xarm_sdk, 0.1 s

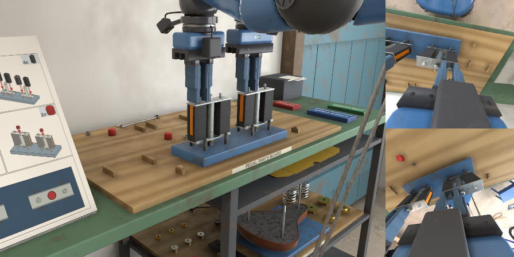R 416 -44 144, 0 0 -100, -18 -98 0, 19. L 415 107 144, 0 0 -100, 3 100 0, 17. Base. Camera -136 627 311, 70 -64 -30, -67 -74 1
right.set_servo_cartesian([416.1, -43.6, 144.1, 179.9, 0.0, -10.5])
right.set_gripper_position(176)
left.set_servo_cartesian([415.4, 107.1, 143.8, -179.8, -0.1, 178.4])
left.set_gripper_position(158)
base.move(0.0, 0.0, 0.0)

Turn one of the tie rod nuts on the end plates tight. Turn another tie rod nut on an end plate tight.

right.set_servo_cartesian([416.0, -42.6, 143.7, 179.9, 0.0, 16.6])
right.set_gripper_position(221)
left.set_servo_cartesian([415.6, 107.1, 144.0, -179.9, -0.1, 205.5])
left.set_gripper_position(189)
base.move(0.2, -0.1, 0.0)
